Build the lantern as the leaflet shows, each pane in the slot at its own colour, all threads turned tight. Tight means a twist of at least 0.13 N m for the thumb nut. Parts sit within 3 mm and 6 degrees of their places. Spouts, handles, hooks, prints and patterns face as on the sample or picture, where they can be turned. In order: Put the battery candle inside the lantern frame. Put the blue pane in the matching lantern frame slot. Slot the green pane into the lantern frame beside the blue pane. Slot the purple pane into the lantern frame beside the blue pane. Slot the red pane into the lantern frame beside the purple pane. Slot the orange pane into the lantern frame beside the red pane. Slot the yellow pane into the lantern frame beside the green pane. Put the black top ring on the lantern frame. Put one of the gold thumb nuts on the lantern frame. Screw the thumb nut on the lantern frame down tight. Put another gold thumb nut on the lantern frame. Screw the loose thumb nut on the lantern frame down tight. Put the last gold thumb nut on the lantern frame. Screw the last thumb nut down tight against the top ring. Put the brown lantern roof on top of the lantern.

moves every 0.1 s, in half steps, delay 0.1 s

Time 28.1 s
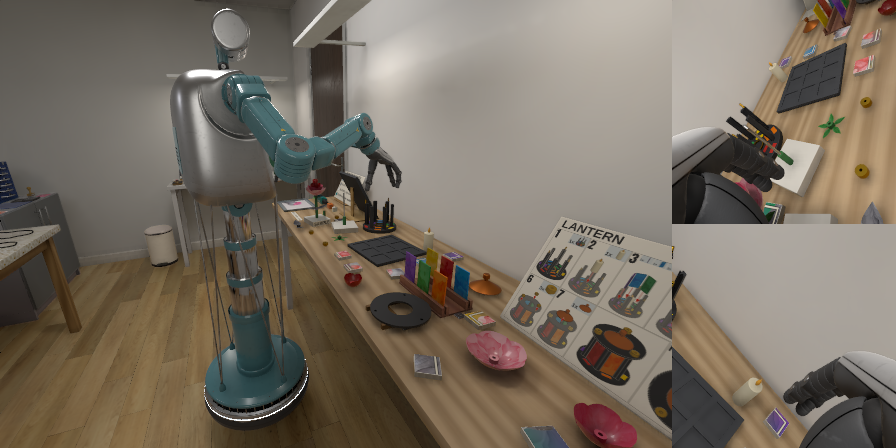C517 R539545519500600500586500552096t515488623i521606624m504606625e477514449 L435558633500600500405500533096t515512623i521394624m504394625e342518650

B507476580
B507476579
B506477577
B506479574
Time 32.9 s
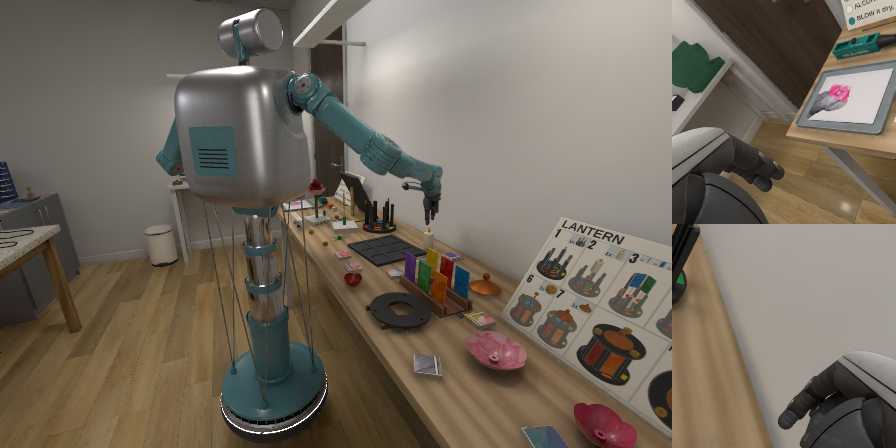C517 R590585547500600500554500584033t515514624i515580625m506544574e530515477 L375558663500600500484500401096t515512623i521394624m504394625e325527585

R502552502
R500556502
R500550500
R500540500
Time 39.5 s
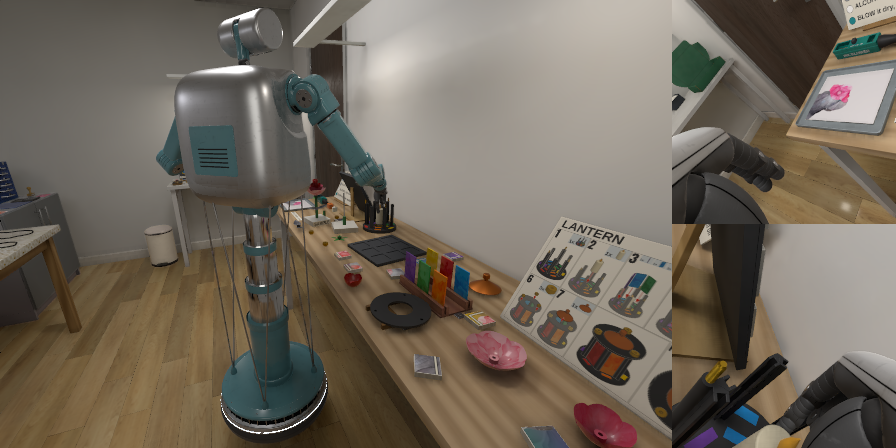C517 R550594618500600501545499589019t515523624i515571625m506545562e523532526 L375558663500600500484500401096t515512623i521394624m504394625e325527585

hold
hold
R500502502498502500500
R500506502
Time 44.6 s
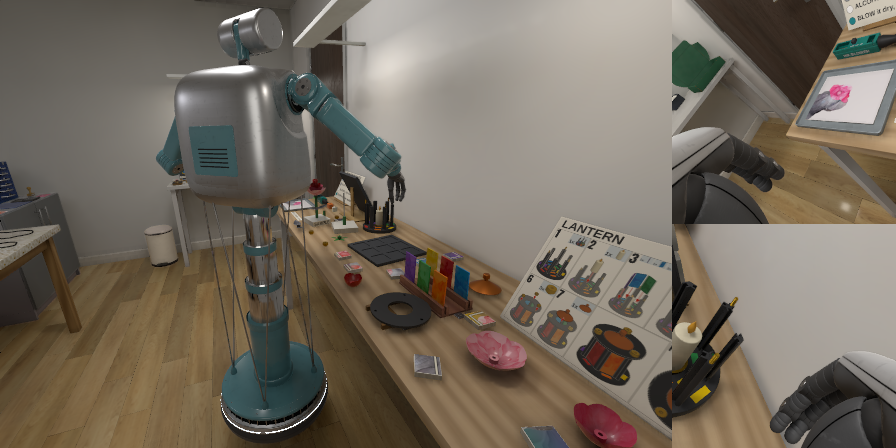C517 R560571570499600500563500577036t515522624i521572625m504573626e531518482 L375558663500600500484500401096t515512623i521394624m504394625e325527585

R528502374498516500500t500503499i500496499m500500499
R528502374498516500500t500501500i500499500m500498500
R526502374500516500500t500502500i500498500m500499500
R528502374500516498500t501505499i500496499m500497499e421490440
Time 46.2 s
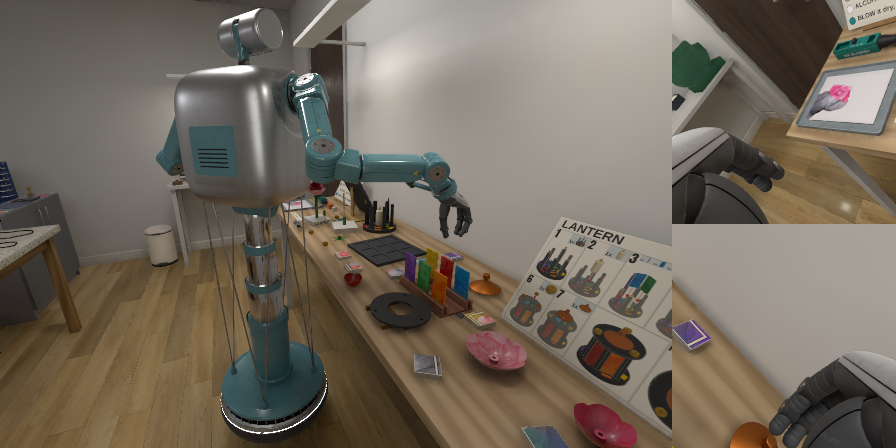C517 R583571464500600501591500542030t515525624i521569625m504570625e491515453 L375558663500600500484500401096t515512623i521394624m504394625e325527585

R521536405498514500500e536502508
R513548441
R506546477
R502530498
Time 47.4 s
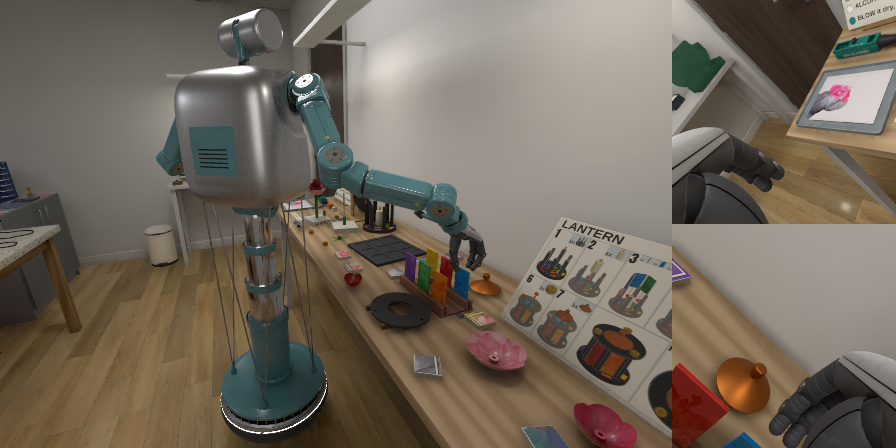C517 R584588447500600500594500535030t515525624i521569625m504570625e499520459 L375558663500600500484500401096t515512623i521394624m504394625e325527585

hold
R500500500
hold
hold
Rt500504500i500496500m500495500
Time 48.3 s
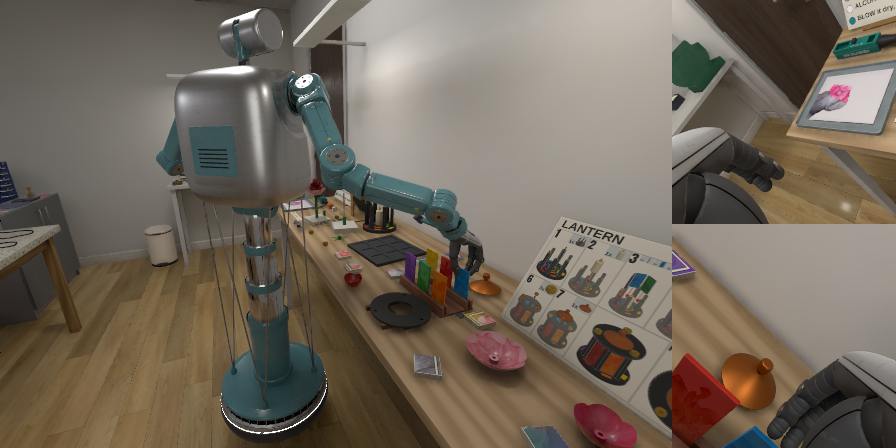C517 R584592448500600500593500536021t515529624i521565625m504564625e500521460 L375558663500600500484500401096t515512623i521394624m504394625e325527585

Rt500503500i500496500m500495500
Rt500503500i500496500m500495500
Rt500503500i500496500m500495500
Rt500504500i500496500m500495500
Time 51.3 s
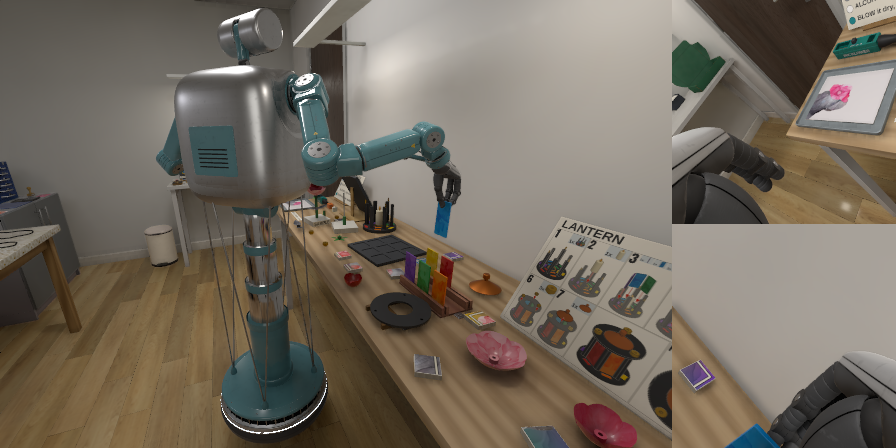C517 R579552478500600500587500549000t516538623i520552625m505551625e490517454 L375558663500600500484500401096t515512623i521394624m504394625e325527585

R480496627502482500500
R478496625502482500500
R478496625502480500500
R478498625502480500500
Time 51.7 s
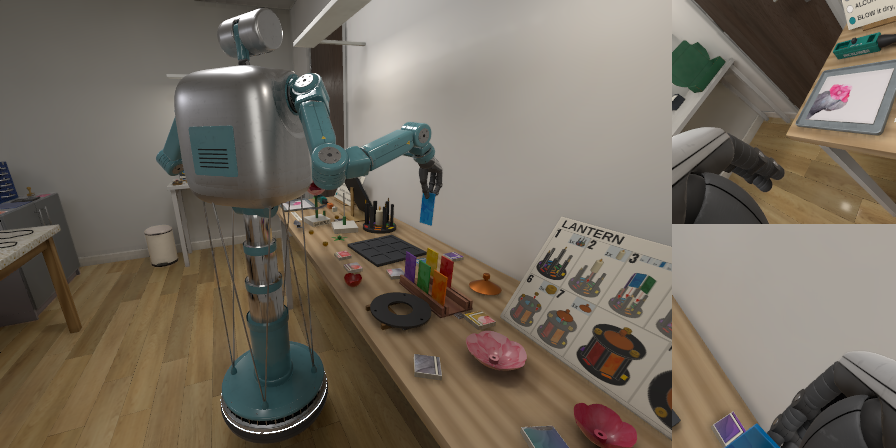C517 R574551508501600501579499562000t516538623i520552625m505551625e494520458 L375558663500600500484500401096t515512623i521394624m504394625e325527585

R480498625502482500500
R480496625500482500500
R478496625500480500500
R478496627502480500500
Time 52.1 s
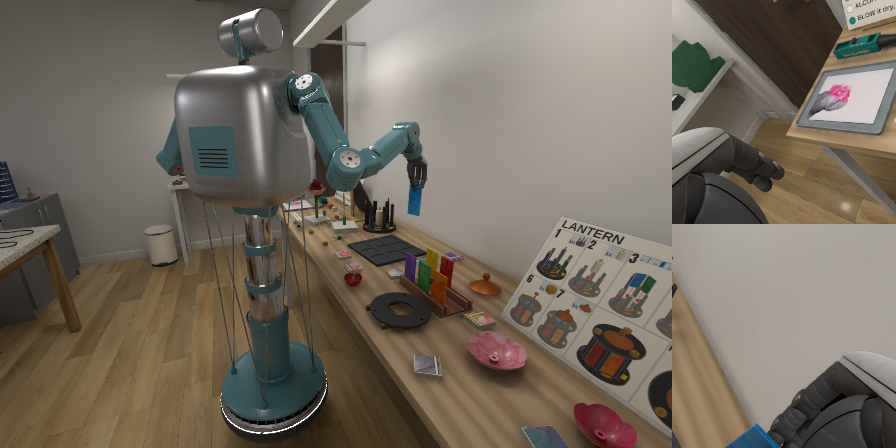C517 R570550535501600501569499572000t516538623i520552625m505551625e505523465 L375558663500600500484500401096t515512623i521394624m504394625e325527585

R478496625502482500500
R478496625502482500500
R478496625502482500500e564506579
R478494625502480500500e557506588
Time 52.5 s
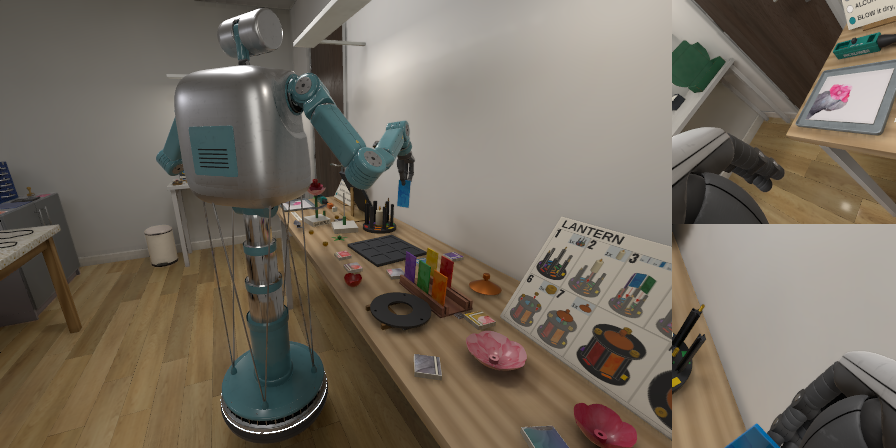C517 R565550561501600501559499581000t516538623i520552625m505551625e519525477 L375558663500600500484500401096t515512623i521394624m504394625e325527585

R480496625502480500500
R480496627502482500500
R478496627502482500500
R478496627502480500500
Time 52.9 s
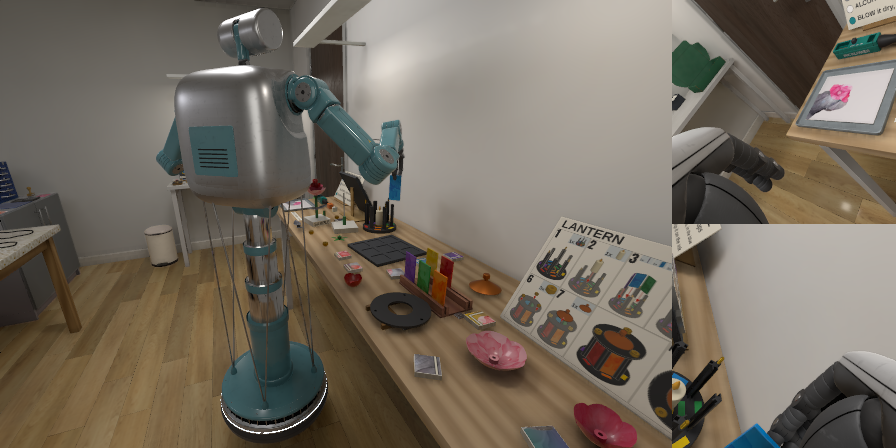C517 R561549587501600501548498588000t516538623i520552625m505551625e531525497 L375558663500600500484500401096t515512623i521394624m504394625e325527585

R476496628502480500500
R476496628504480499500
R476500626504480499500
R477514619502482500500
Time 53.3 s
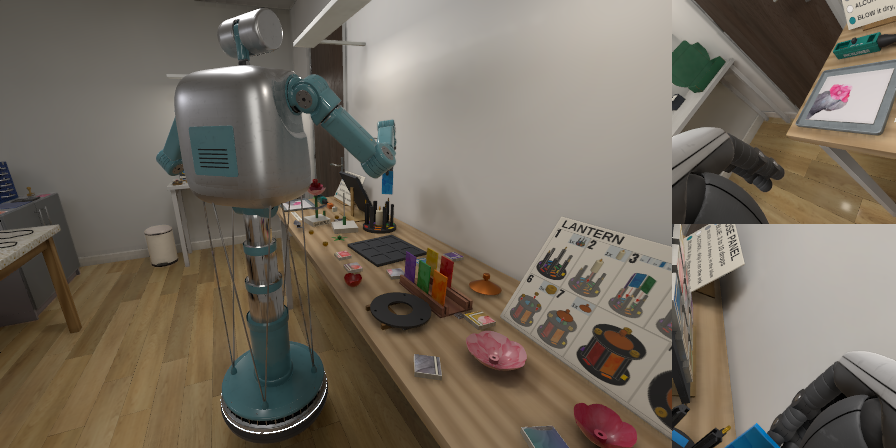C517 R557548614502600502535498594000t516538623i520552625m505551625e534524521 L375558663500600500484500401096t515512623i521394624m504394625e325527585

R480528603502486500500
R486540565502490502500
R492546528
R497532507
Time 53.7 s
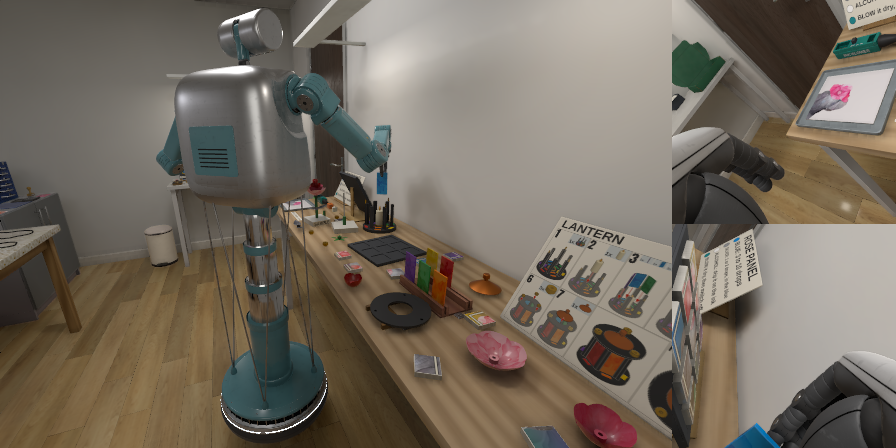C517 R553554631501600502526498596000t516538623i520552625m505551625e531522539 L375558663500600500484500401096t515512623i521394624m504394625e325527585

R498514500
hold
hold
hold
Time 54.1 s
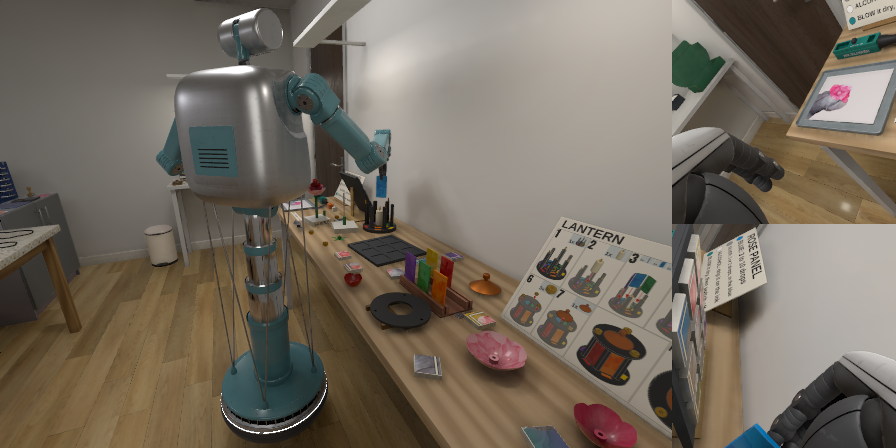C517 R553557632501600503526497596000t516538623i520552625m505551625e529523539 L375558663500600500484500401096t515512623i521394624m504394625e325527585

R500508500504494499500
R500516500506488499500
R500520498506486499500
R500516498506488499500
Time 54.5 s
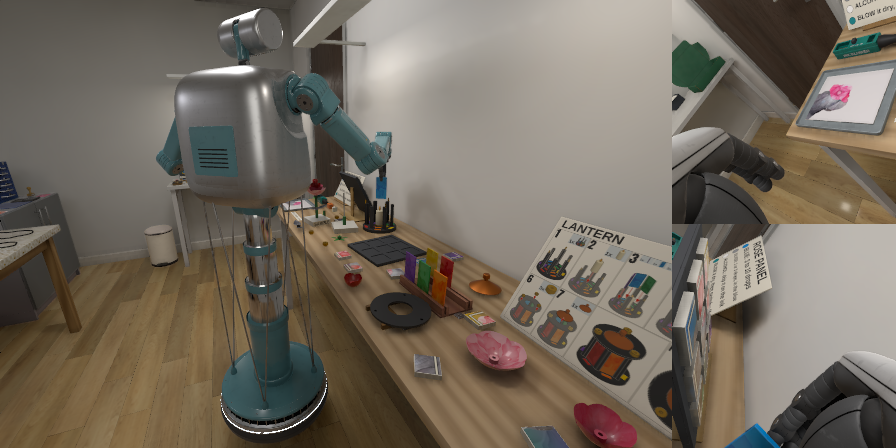C517 R553559632501600506521494598000t516538623i520552625m505551625e529524538 L375558663500600500484500401096t515512623i521394624m504394625e325527585

R502510500
R500504500502498500500
R500500500
hold
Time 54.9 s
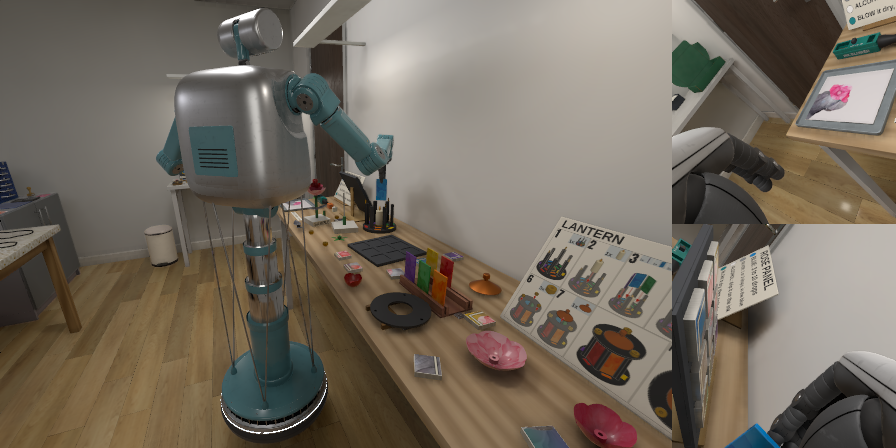C517 R553561632501600508517492598000t516538623i520552625m505551625e529525536 L375558663500600500484500401096t515512623i521394624m504394625e325527585

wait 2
R500502500
R500506500
R500510500
R500510500
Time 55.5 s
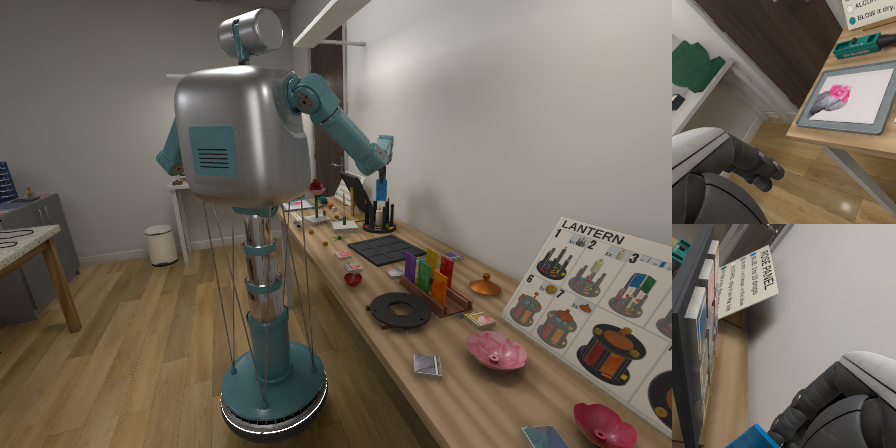C517 R553561632501600508517492598000t516538623i520552625m505551625e529525536 L375558663500600500484500401096t515512623i521394624m504394625e325527585

R500510500
R500508500
hold
R500502500
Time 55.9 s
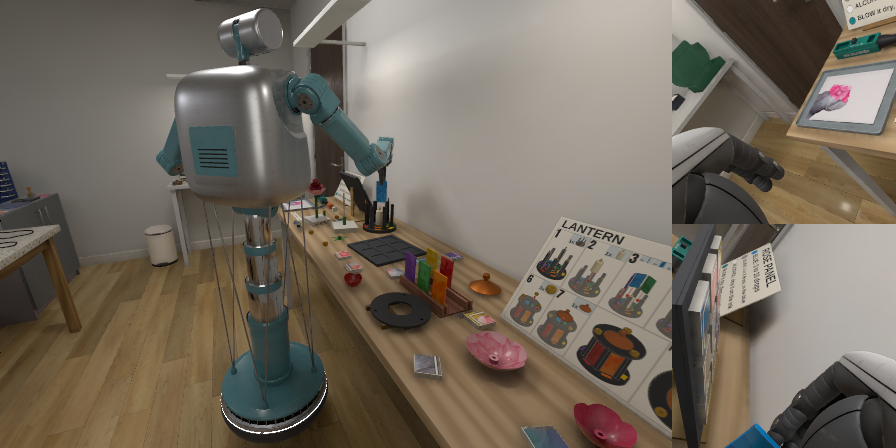C517 R553563632501600508517492598000t516538623i520552625m505551625e529525536 L375558663500600500484500401096t515512623i521394624m504394625e325527585

hold
hold
R500518500
R500538500
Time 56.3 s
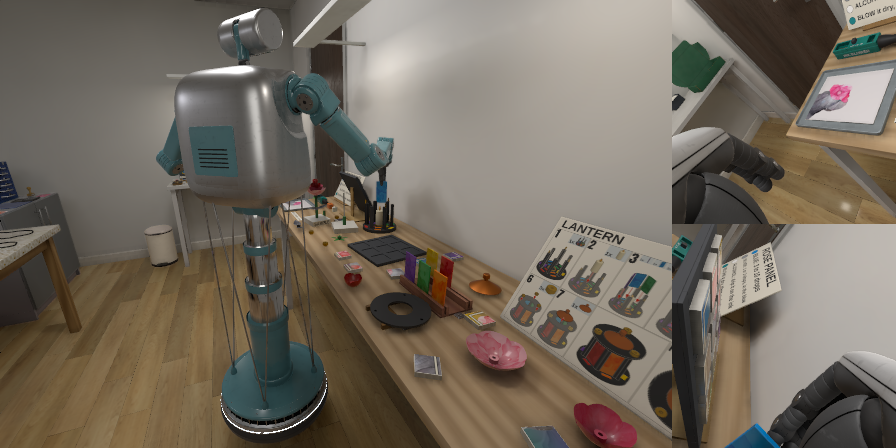C517 R553564632501600508517492598000t516538623i520552625m505551625e529525536 L375558663500600500484500401096t515512623i521394624m504394625e325527585

R500554500
R500558500
R500560500
R500558500
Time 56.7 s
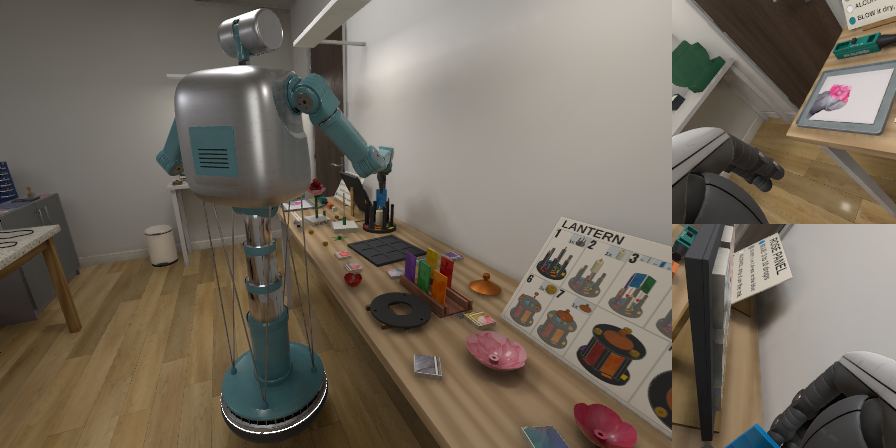C517 R553575632501600508517492598000t516538623i520552625m505551625e527527536 L375558663500600500484500401096t515512623i521394624m504394625e325527585

R500556500
R500550500t500513496
R500538500
R500526500
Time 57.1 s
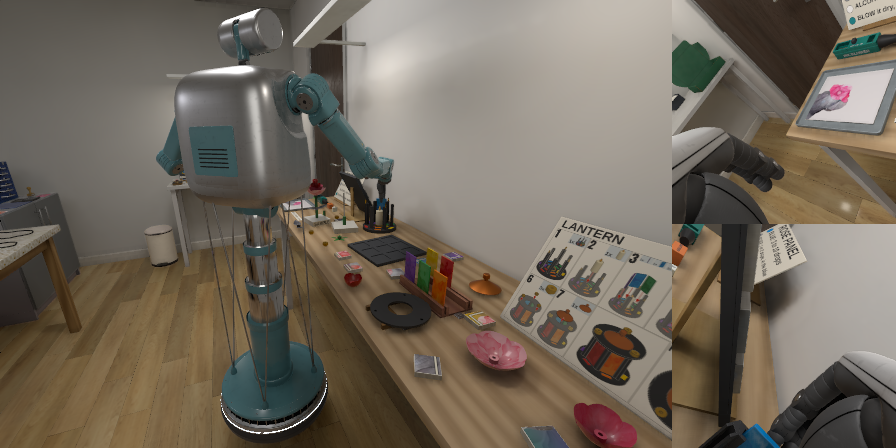C517 R553586632501600508517492598000t516538624i520552625m505551625e524528538 L375558663500600500484500401096t515512623i521394624m504394625e325527585

R500514498
hold
hold
hold
R500502500t500507498i500496498m500497498
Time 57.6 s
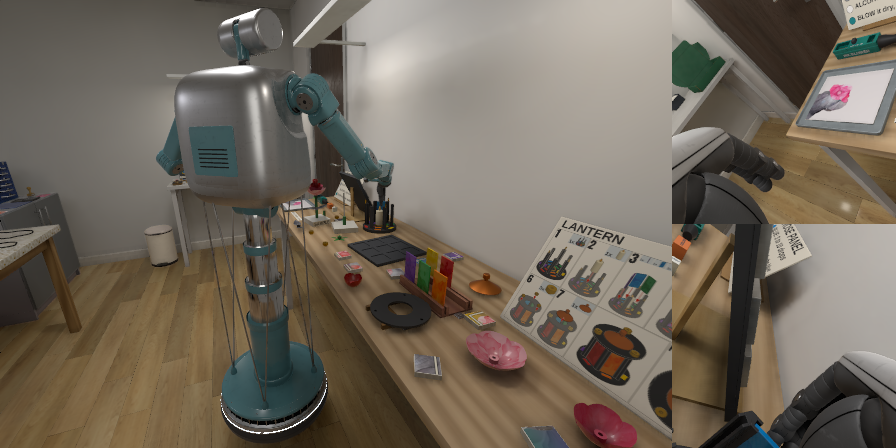C517 R553589632501600508517492598000t516538624i520553625m505551625e523529539 L375558663500600500484500401096t515512623i521394624m504394625e325527585

Rt500500499i500499500m500499500
R500500502t500499500i500501500m500501500
Rt500498500i500501500m500502500
R500498500t500498500i500502500m500503500
R500492500t500498500i500503500m500503500
R500470500t500492500i500510500m500511500
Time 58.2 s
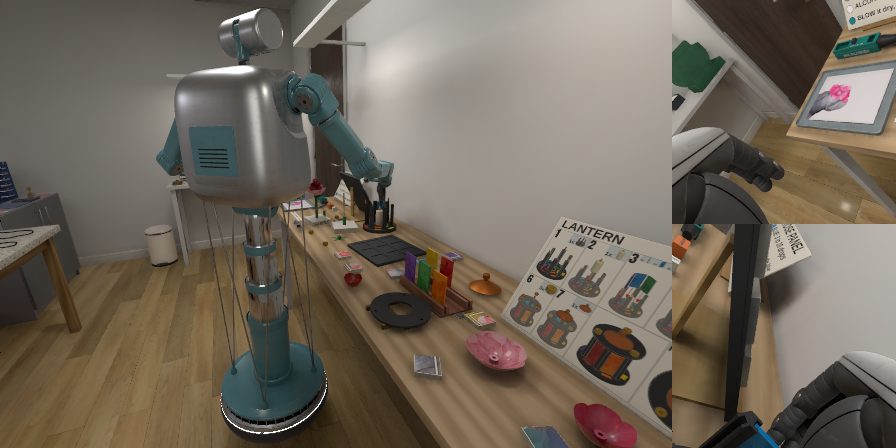C517 R553589632501600508517492598003t516536624i520554625m504553626e523529539 L375558663500600500484500401096t515512623i521394624m504394625e325527585

R501446494500502500500t500488500i500514500m500515500
R502426465500506500500t500491500
R503422433498512500500
R506448400498518502500i501502500
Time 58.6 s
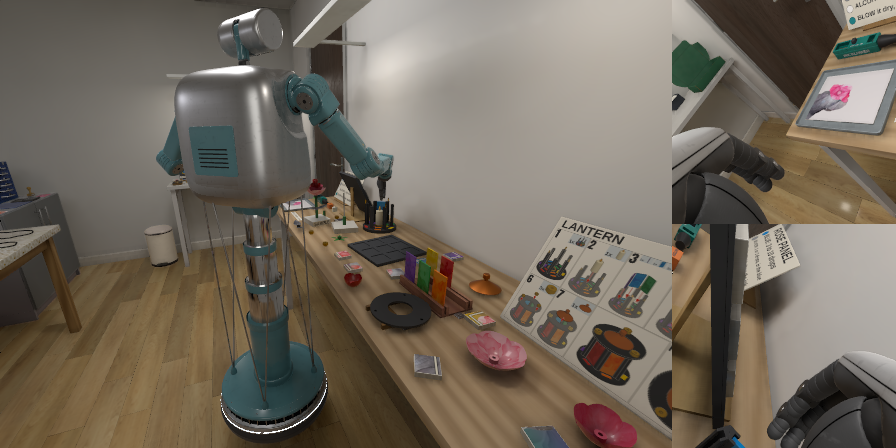C517 R553579629502600508519492598027t515525624i520567625m504567626e525529534 L375558663500600500484500401096t515512623i521394624m504394625e325527585

R506480377498520502500e501516382
R505498368498522502500
R506500365498524502500
R506500365496524503500
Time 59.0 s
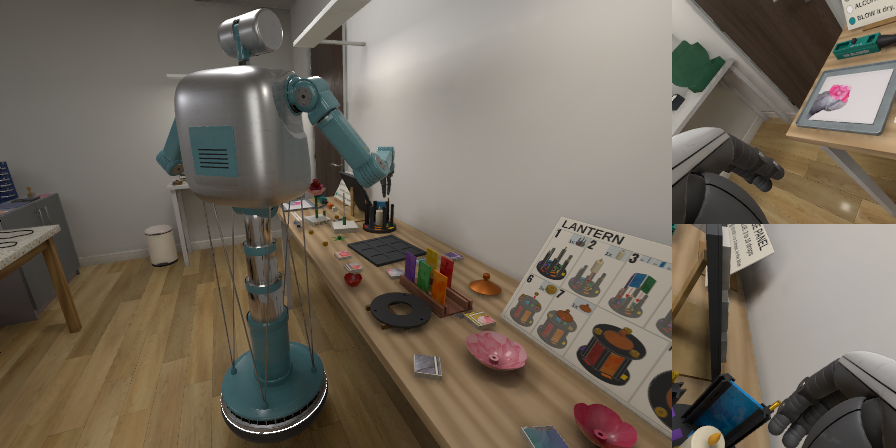C517 R555572606502600507532493594030t515524624i521569625m504569626e526532510 L375558663500600500484500401096t515512623i521394624m504394625e325527585

R506502365496522503500
R506502365498522502500
R506502365498524502500e450476391
R506500365496524503500e439474399
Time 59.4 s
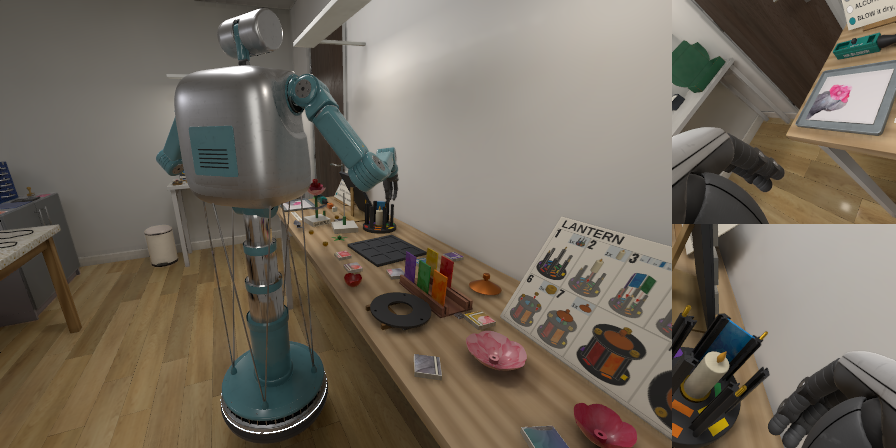C517 R555572581501600506546494589030t515524624i521569625m504569626e521528485 L375558663500600500484500401096t515512623i521394624m504394625e325527585

R506500365496524503500
R508502365496524501500
R508502365498524500500
R506500365498522500500
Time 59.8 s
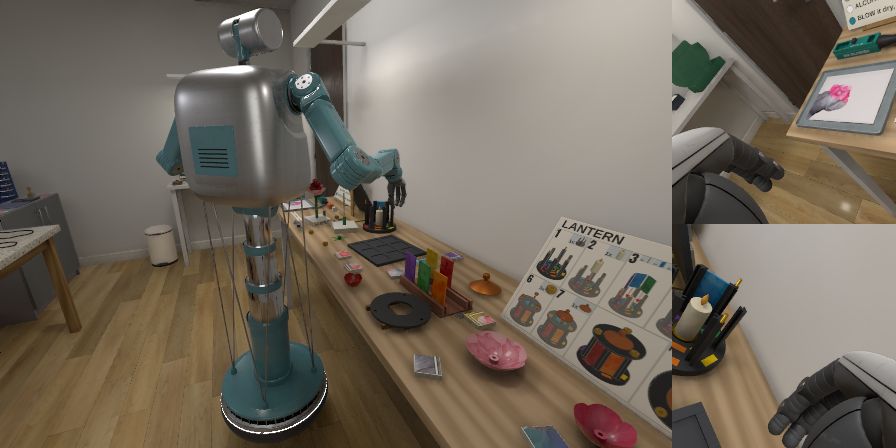C517 R557572549501600504562496578030t515524624i521569625m504569626e507522464 L375558663500600500484500401096t515512623i521394624m504394625e325527585

R507500367496522503500e420464444
R507500367496524503500e404492471
R507502367498524500500e394516497
R507502367498524500500e404518508
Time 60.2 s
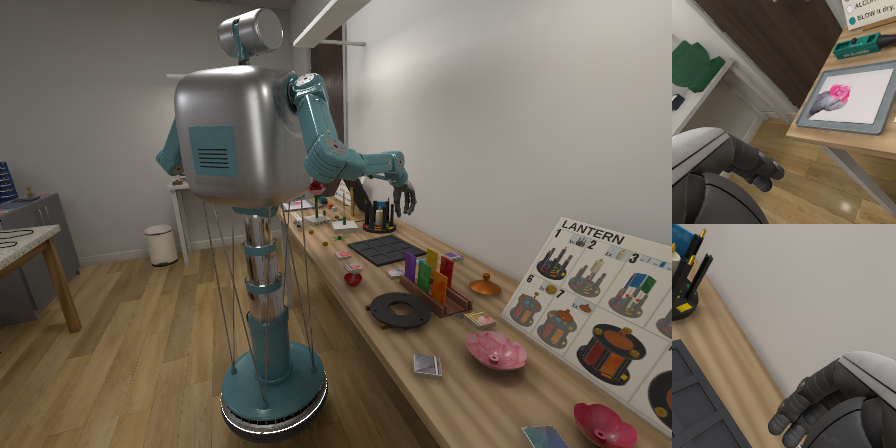C517 R558571521500600503574498567030t515524624i521569625m504569626e490515453 L375558663500600500484500401096t515512623i521394624m504394625e325527585

R505502368496522501500e431494497
R505502368496522501500e453470483
R507500367498524500500e466462479
R509500367498524500500e470484493
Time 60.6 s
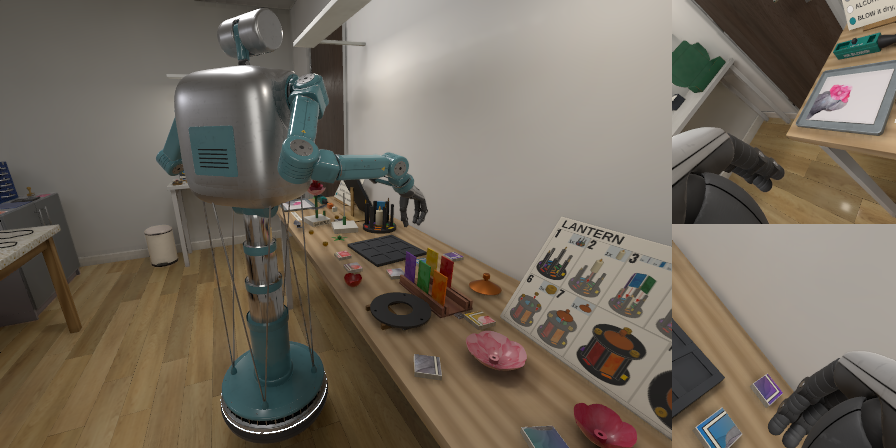C517 R559571497500600502583499556030t515524624i521569625m504569626e474514452 L375558663500600500484500401096t515512623i521394624m504394625e325527585

R507502369496522501500e475510510
R504516378498522500500e485524519
R505532394498520500500e498518512
R503546433498512500500
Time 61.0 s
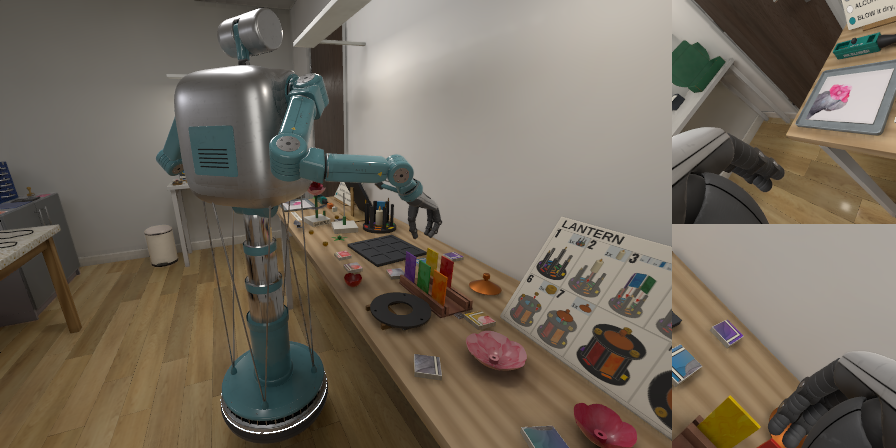C517 R561572466500600501592499539030t515524624i521569625m504569626e469514452 L375558663500600500484500401096t515512623i521394624m504394625e325527585

R502548473
R499532496
hold
hold
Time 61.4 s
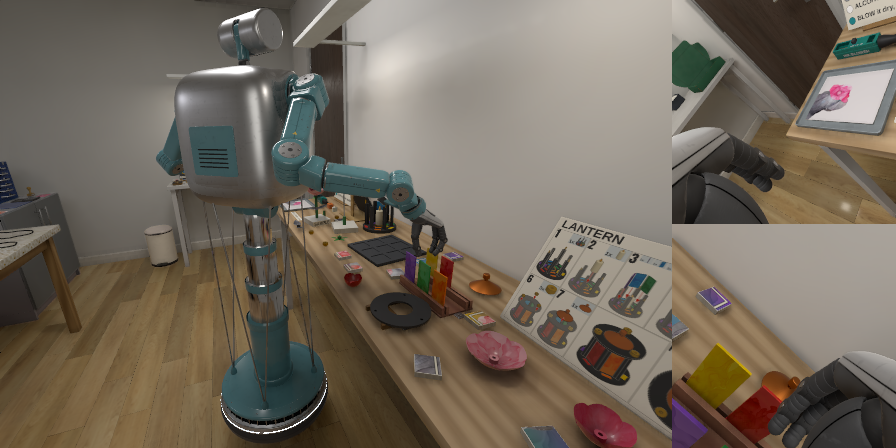C517 R561581457500600500594500535030t515524624i521569625m504569626e470517454 L375558663500600500484500401096t515512623i521394624m504394625e325527585

R500500502
hold
R502512502t500504500i500496500m500494499
R502532502
R500546500t500504500i500496500m500495500
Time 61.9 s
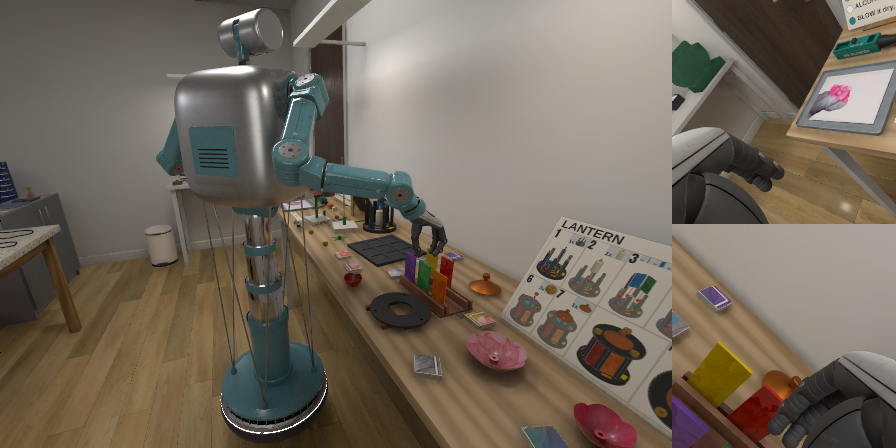C517 R561582457500600500594500535029t515525624i521568625m504568625e470517455 L375558663500600500484500401096t515512623i521394624m504394625e325527585

R500548500t500503500i500496500m500496500
R500538500t500503500i500496500m500496500
Rt499503500i500496500m500495500
R500504500t499503500i500496500m500495500
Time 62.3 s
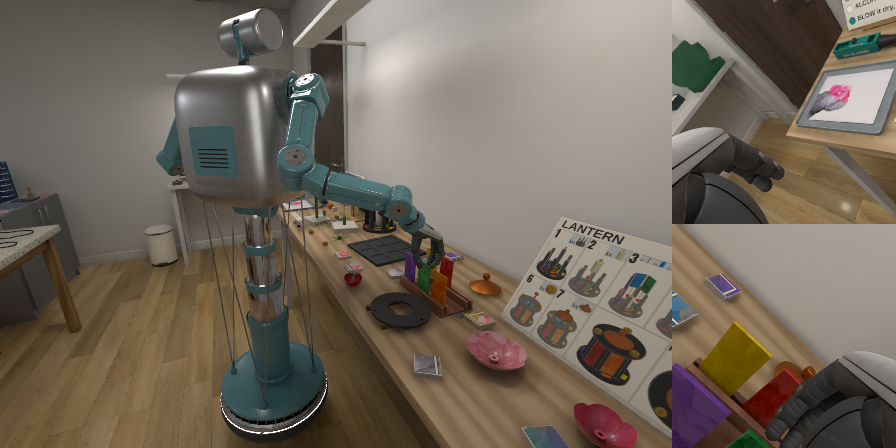C517 R561590457500600500594500535019t516529624i521563625m504562625e473521457 L375558663500600500484500401096t515512623i521394624m504394625e325527585

Rt500503500i500496500m500495500
Rt500503500i500495500m500495500
Rt500504500i500495500m500495500
Rt500504500i500495500m500495500
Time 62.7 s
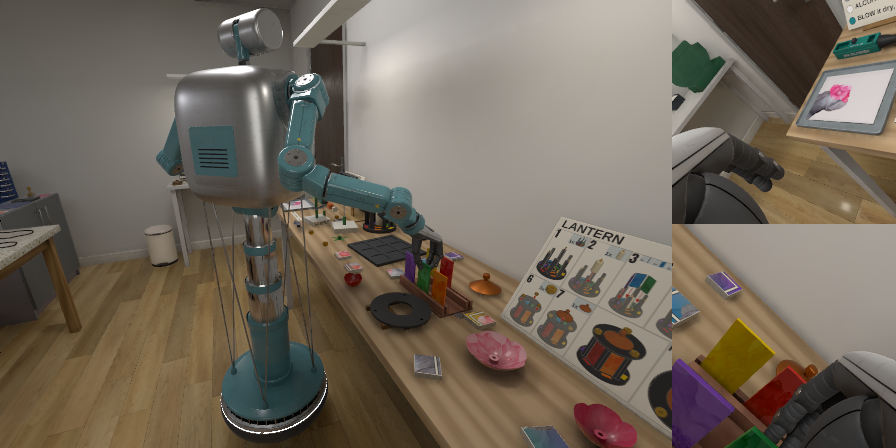C517 R561592457500600500594500535010t515532624i521559625m504556625e473521457 L375558663500600500484500401096t515512623i521394624m504394625e325527585

Rt500504500i500495500
Rt500504500i500496500
Rt500504499i499497499m500498499
Rt501510497i499495497m500496498
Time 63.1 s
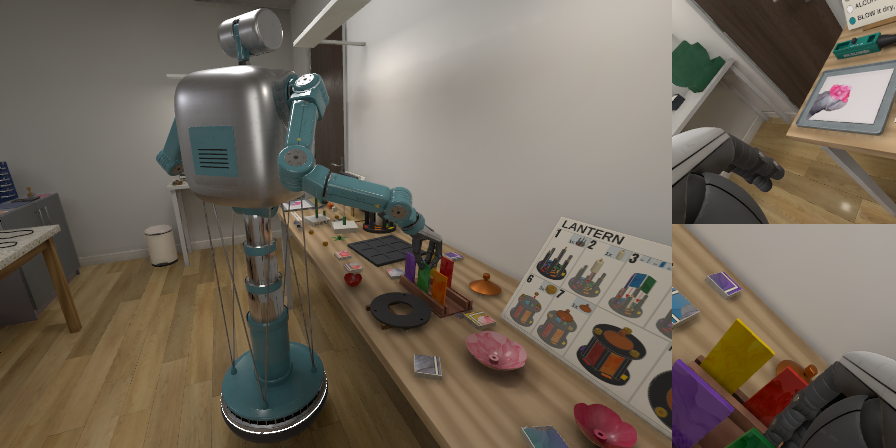C517 R561592457500600500594500535001t515536624i522552626m504552626e473521457 L375558663500600500484500401096t515512623i521394624m504394625e325527585

Rt502515495i499492496m500495497
hold
R500496500t501515495i499491497m500493497
R500474500
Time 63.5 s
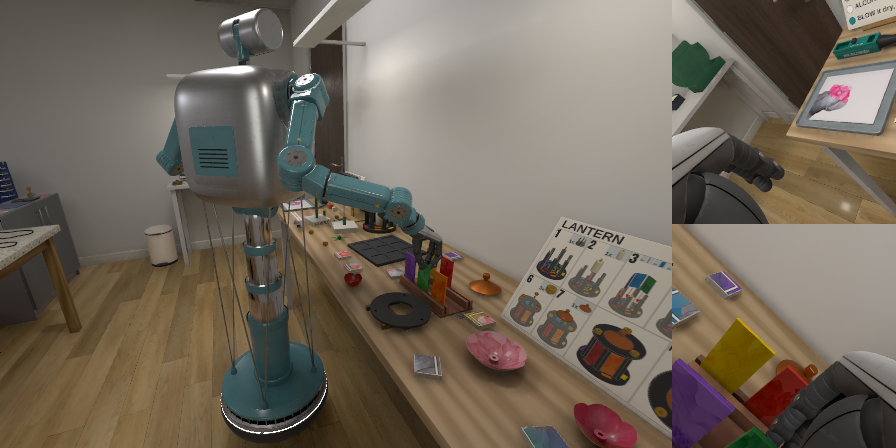C517 R561592457500600500594500535000t515537624i521552625m504552625e473521457 L375558663500600500484500401096t515512623i521394624m504394625e325527585

R500444500
R500412500
R498388502e480468479
R500376514e485486492
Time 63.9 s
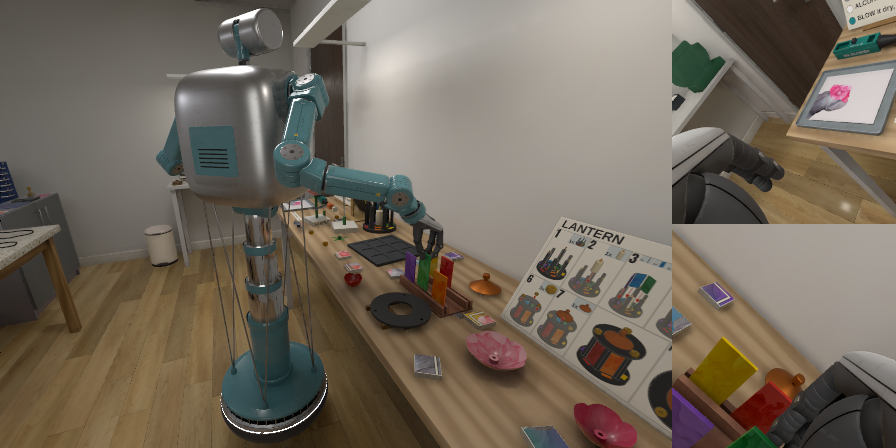C517 R561581457500600500594500535000t515537624i520552625m504551625e470516454 L375558663500600500484500401096t515512623i521394624m504394625e325527585

R501380532e494516513
R501402567e504528522
R501430595500502500500e511526518
R501460617
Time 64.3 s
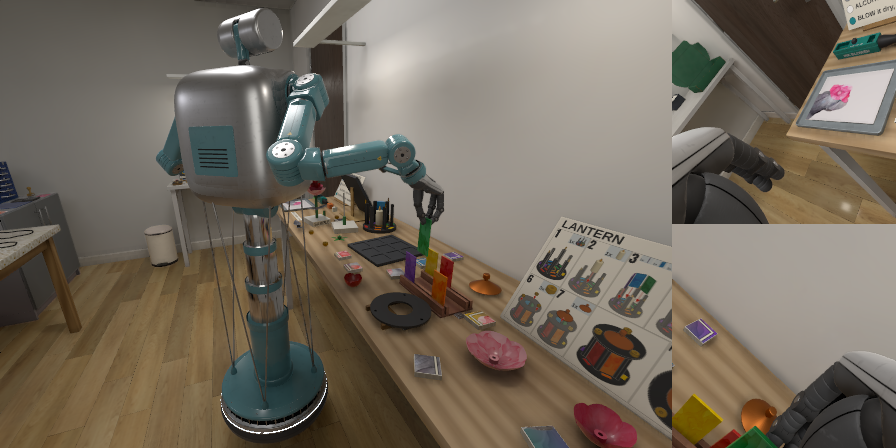C517 R561557464500600500594500534000t515537624i520552625m504551625e468517455 L375558663500600500484500401096t515512623i521394624m504394625e325527585

R501484628502502500500
R501494632502502500500e534528521
R503496631e545532525
R503496631502502500500e554538534
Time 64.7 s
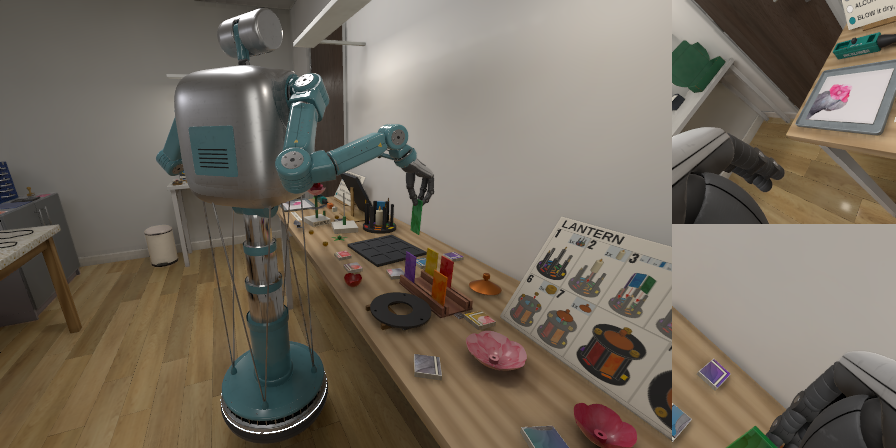C517 R561552487501600500594499533000t515537624i520552625m504551625e473523459 L375558663500600500484500401096t515512623i521394624m504394625e325527585

R501496632e562542547
R501496630500502500500
R501496630500502498500
R501496630
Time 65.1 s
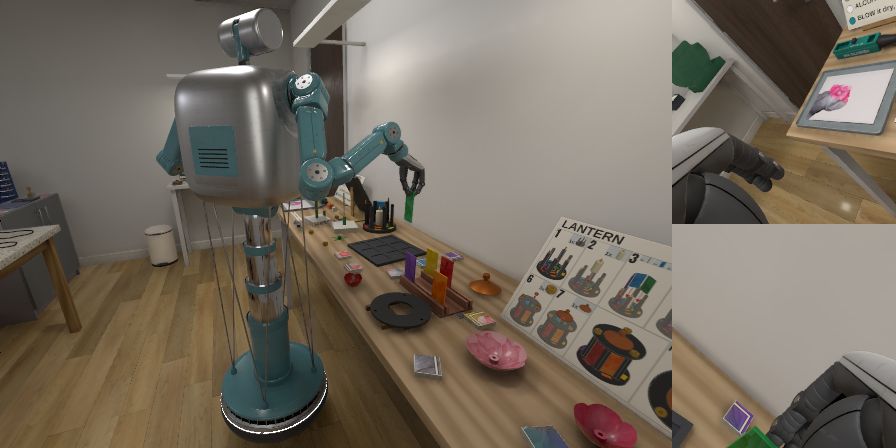C517 R562551518501600500595499531000t515537624i520552625m504551625e486531468 L375558663500600500484500401096t515512623i521394624m504394625e325527585

R501494630502502500500
R503494629
R503496631500502500500
R501496632500502498500
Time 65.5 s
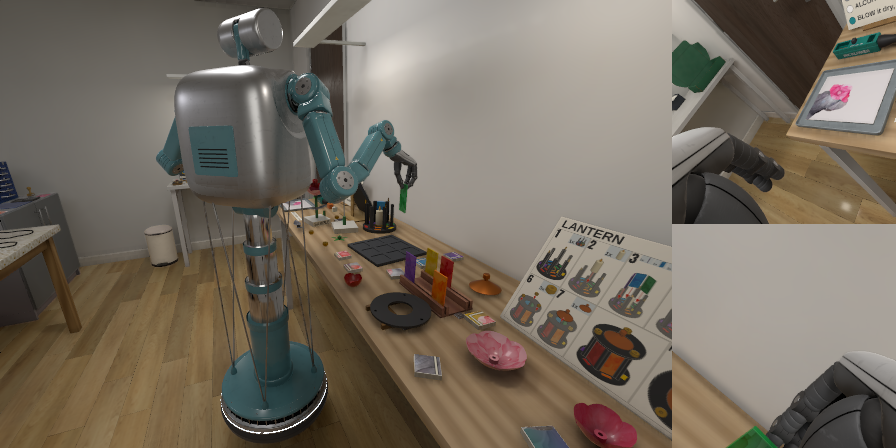C517 R562550541502600500595498530000t515537624i520552625m504551625e502538485 L375558663500600500484500401096t515512623i521394624m504394625e325527585

R501496630e541512615
R499496630502500500500e528506619
R499496632502502500500
R501494632t500515494
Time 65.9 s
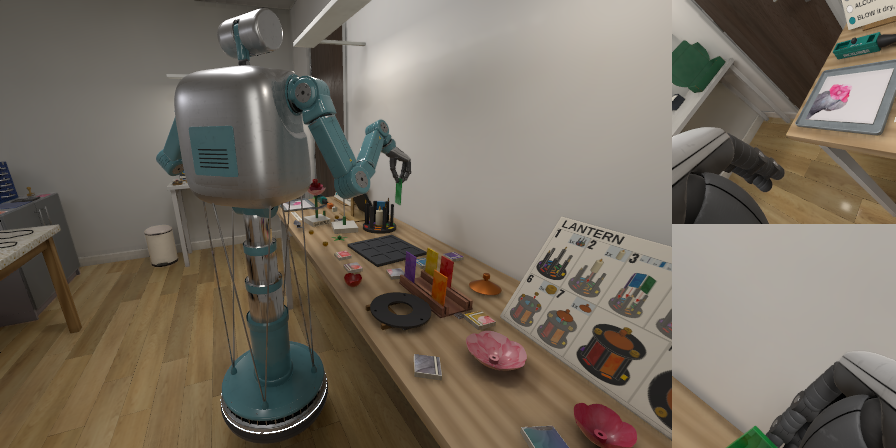C517 R563549572502600500596498528000t515537624i520552625m504551625e512540509 L375558663500600500484500401096t515512623i521394624m504394625e325527585

R501496632
R501496632502502500500
R499498630
R500510622502500498500
